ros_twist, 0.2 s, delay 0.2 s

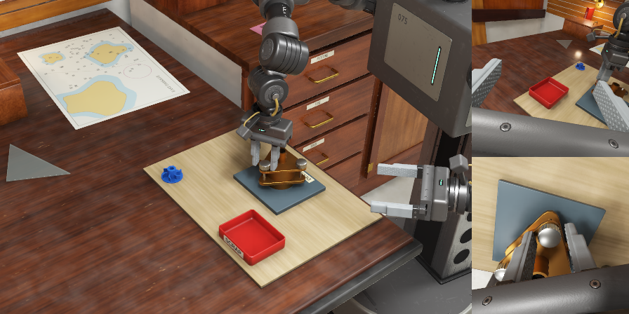R 546 20 100, 0 1 -100, 64 -77 -1, 35. L 482 351 255, 74 -66 -11, -67 -74 -5, 110. Base. Camera 1146 1081 1065, -35 -71 -62, -90 44 1

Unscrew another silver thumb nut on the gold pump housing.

right_twist: {linear: {x: 0.001, y: 0.001, z: 0.005}, angular: {x: 0.00, y: 0.01, z: -2.21}}
right_gripper: {position: 0.035}
left_twist: {linear: {x: 0.000, y: 0.000, z: 0.000}, angular: {x: 0.00, y: 0.00, z: 0.00}}
left_gripper: {position: 0.110}
cmd_vel: {linear: {x: 0.000, y: 0.000}, angular: {z: 0.00}}
